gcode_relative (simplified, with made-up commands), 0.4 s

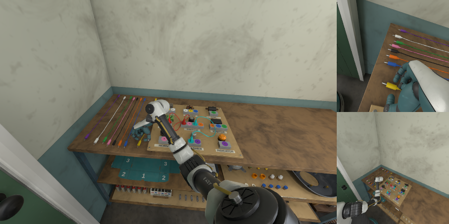R 522 -268 17, -27 22 -94, 82 56 -10, 17, tips 16 23 106, 17 67 108, 6 43 74, -10 40 66, -22 39 59. Base. Head -41 34. Camera 91 -62 561, 59 -54 -60, -65 -76 4

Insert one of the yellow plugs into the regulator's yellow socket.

G91 G1 X13.2 Y7.3 Z-8.0 A4.2 B-2.3 C3.8 S9.5
M100 (thumb) 0.7 6.7 -0.9
M100 (index) 1.3 -6.0 -1.9
M100 (middle) 0.0 0.0 -2.1
M100 (ring) 0.0 1.0 -1.8
